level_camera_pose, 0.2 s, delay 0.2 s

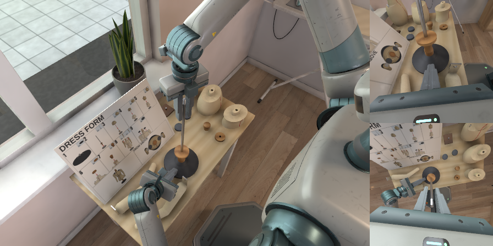R 17 605 469, 1 100 0, 85 -1 53, 23. L -12 919 412, 36 66 66, 88 0 -47, 0. Base. Camera 948, 3 81 58, 100 -4 0
R504651367501600500585499553023 L497730353536566566588500453000 B500500500

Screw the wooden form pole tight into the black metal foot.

R504651368501600500496500600023 L497732353535567565588500453000
